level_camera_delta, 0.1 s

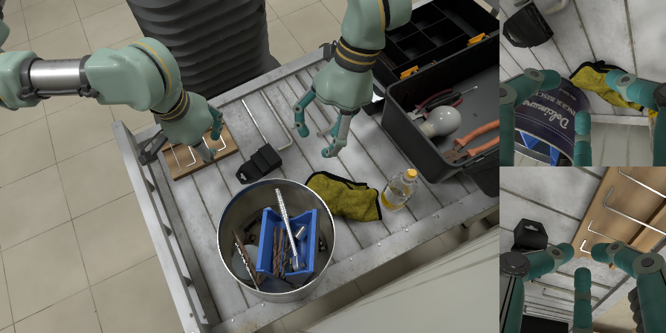R -149 569 330, 13 98 11, -33 -6 94, 20, tips 0 -18 147, 16 9 147, -15 9 146. L 68 540 310, -25 92 -30, 76 38 52, 50, tips 0 33 147, 28 -16 147, -28 -16 147. Base. Camera 643, -11 90 43, 99 12 0

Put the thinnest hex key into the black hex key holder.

R479491512490490512501t500500500i501500501m500500500 L491498519499487515501t500500500i501500500m500500500 B500500500
